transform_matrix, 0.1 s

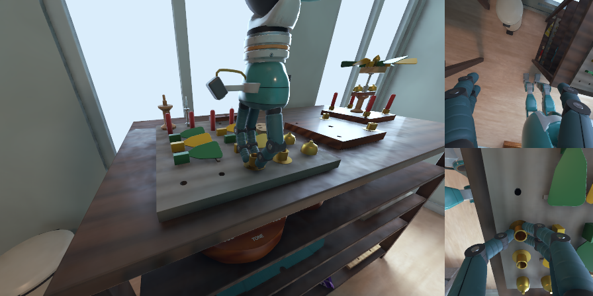R 334 -238 41, -1 -1 -100, 97 -23 -1, 11, tips 0 -14 145, 12 13 147, -12 14 146. L 472 243 299, 0 0 -100, 0 -100 0, 126, tips 0 75 145, 12 -74 147, -12 -74 147. Base. Head -35 25. Camera 175 -53 168, 74 -52 -42, -57 -82 0
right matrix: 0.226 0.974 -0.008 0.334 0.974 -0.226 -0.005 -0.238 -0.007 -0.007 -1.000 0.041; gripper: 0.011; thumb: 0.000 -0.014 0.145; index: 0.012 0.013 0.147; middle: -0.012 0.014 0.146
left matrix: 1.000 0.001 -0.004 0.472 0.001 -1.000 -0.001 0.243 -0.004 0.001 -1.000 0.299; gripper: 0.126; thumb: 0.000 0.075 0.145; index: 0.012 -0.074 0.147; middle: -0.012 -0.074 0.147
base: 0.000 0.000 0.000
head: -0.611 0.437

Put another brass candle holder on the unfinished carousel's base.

right matrix: 0.226 0.974 -0.008 0.334 0.974 -0.226 -0.006 -0.239 -0.007 -0.006 -1.000 0.057; gripper: 0.000; thumb: 0.000 -0.007 0.142; index: 0.012 0.006 0.144; middle: -0.012 0.010 0.144
head: -0.609 0.437
